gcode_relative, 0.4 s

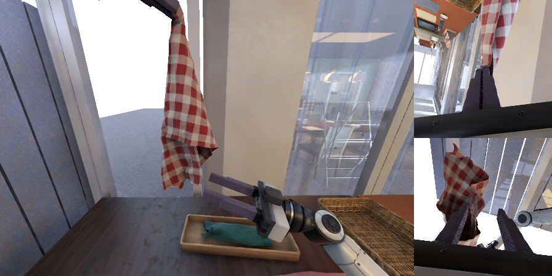R 460 -11 356, 23 94 25, -97 24 0, 58. L 505 71 742, 40 -83 -39, 79 53 -32, 2. Base. Head 0 17. Camera 163 0 574, 95 0 -30, 0 -100 0

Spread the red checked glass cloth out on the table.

T1 G91 G1 X7.1 Y33.4 Z9.1 A0.1 B0.0 C-0.3 S58.2
T2 G91 G1 X0.0 Y0.0 Z0.0 A0.0 B0.0 C0.0 S4.6
